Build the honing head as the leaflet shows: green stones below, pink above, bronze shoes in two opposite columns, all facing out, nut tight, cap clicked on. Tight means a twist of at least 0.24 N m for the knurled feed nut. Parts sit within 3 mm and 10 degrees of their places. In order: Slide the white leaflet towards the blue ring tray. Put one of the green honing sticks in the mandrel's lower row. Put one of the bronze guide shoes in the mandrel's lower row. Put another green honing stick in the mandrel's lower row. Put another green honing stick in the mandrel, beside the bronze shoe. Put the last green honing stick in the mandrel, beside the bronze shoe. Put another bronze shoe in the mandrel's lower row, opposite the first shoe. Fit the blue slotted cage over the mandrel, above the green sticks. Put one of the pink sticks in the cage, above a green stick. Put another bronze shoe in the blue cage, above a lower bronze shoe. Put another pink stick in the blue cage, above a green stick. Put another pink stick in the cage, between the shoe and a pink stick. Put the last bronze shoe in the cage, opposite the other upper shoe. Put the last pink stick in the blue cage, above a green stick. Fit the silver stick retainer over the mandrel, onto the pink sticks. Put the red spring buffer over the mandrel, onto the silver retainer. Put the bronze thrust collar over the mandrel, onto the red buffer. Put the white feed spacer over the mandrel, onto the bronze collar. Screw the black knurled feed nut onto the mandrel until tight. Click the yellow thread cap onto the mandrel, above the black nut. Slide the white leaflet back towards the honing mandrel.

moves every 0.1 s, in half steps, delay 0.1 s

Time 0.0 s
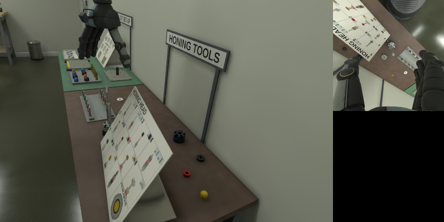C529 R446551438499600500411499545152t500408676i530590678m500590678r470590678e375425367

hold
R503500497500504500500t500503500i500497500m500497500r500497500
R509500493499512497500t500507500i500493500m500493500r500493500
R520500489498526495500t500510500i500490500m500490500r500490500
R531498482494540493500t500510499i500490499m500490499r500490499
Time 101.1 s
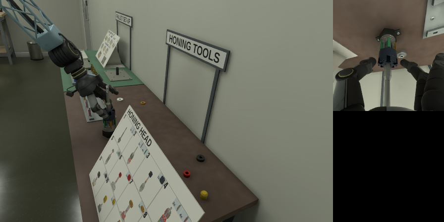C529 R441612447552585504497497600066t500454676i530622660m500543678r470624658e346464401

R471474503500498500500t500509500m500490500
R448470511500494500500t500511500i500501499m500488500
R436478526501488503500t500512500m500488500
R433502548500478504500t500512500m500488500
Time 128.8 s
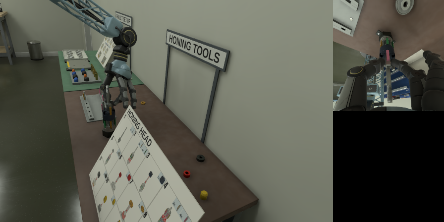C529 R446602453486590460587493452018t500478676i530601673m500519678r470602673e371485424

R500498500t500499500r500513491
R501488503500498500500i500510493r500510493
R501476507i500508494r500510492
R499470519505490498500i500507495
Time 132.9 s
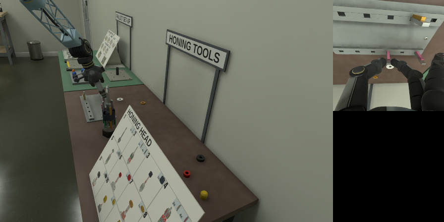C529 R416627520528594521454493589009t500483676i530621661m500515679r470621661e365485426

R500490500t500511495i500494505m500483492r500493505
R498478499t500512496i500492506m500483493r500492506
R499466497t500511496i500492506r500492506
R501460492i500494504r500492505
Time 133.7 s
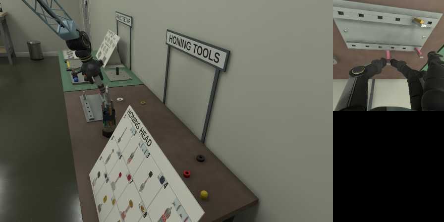C529 R416616515527594522451493587006t500484676i530608670m500513678r470606671e365477417

R509466398497484501500i500499501r500494503
R511466392499482502500i500498501
R512468391499482502500e501456403
R511468388497482501500i500499500r500498501e484460412
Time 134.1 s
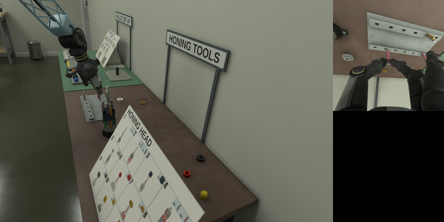C529 R418608490524594526439494579006t500484676i530604672m500513678r470598675e366466398

R510468390497482501500i500499500r500497501e470462419
R513468393497482501500i500498501e466466425
R517470395497482503500i500496502e466472430
R523470397497482503500e467476437
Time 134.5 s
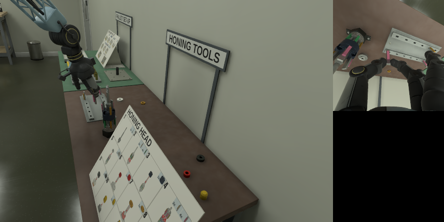C529 R420601467520594528429494570006t500484676i530602673m500513678r470595676e361458379

R529468404497482501500e474482442
R541470415497480501500i500497501
R554474427497478503500
R562482448497480503500
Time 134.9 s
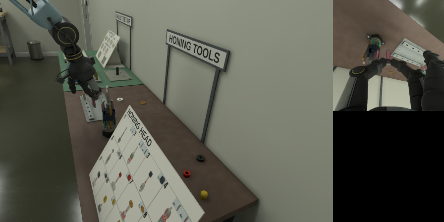C529 R426596449516594530421494560006t500484676i530599675m500513678r470594676e355454366

R563490467497482503500i500497501
R549504485497488501500
R530514499497494501500
R512512503
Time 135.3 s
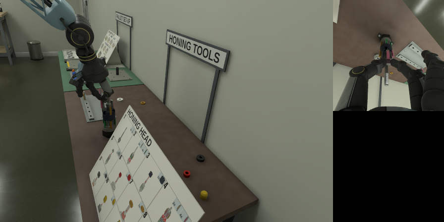C529 R438593441510595530413494549006t500484676i530595676m500513678r470594676e361455365

hold
R500498500501500498500
hold
hold
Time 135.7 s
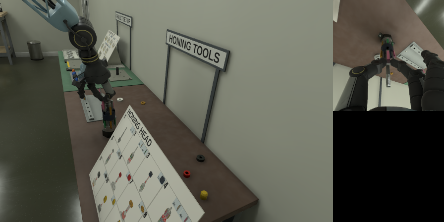C529 R440595441510595530413494548006t500484676i530595676m500513678r470594676e363455366

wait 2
R500502500
R502504501502500501500
R503508503
R504512506
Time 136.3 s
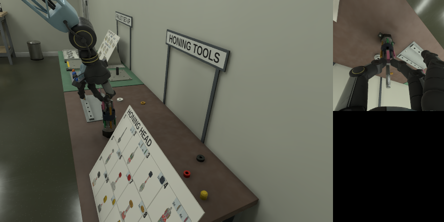C529 R440595441510595530413494548006t500484676i530595676m500513678r470594676e363455366

R502510505
R500504500
hold
hold
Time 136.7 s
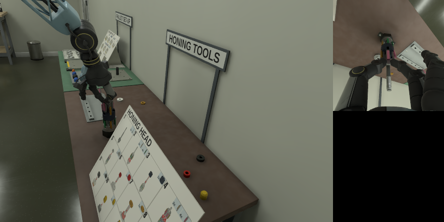C529 R440597442510595530413493548006t500484676i530595676m500513678r470594676e365456367

hold
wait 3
R499502502t500508497m500487495
R499504502t500503499m500496499
Rt500499500m500501500
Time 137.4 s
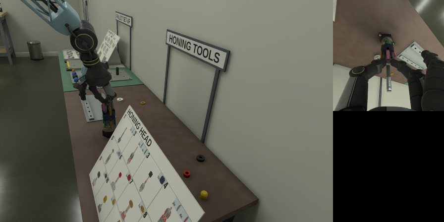C529 R440597442510595530413494548007t500484676i530595676m500513678r470594676e365456367

R500504500
Rt500499500m500501500
Rm500501500
Rt500497500m500504500
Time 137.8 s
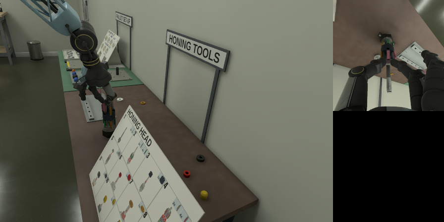C529 R440598442510595530413493548010t500482676i530595676m500514678r470594676e365456367

Rt500493499i500510495m500509500r500510495
Rt500492500i500519489m500510501r500517491
Rt500493500i500520488m500510501r500517490
Rt500498500i500519487m500510502r500516489
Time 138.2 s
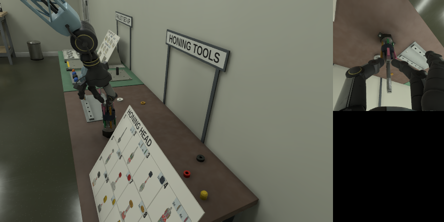C529 R441598442510595530413493548019t500475676i530607670m500518676r470606671e365456367

Rt500501500i500513491r500515489
R497502501i500508494m500509503r500511492
R497500501i500504497m500509503r500507495
R497490501r500502498
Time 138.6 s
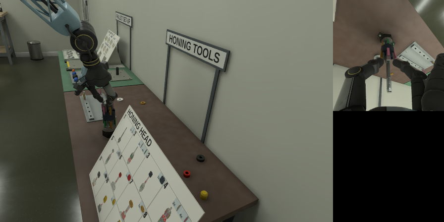C529 R440598442510595530413493548023t500475676i530623658m500522677r470623658e365456367

R494478500i500502498m500507503
R481474499500502500500m500497500r500502498
R466482503502506501500m500494499r500504496
R446504521503512499500i500503498
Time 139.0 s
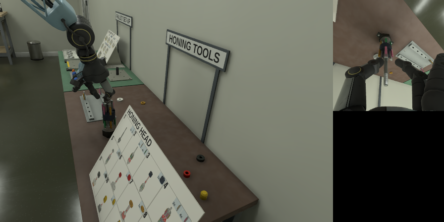C529 R437593442510595531413493549028t500475676i530623659m500527679r470622660e362455365

R432524539503518497500
R431534554504518495500i500502498
R435534558506516496500r500503497
R439534559505516498500
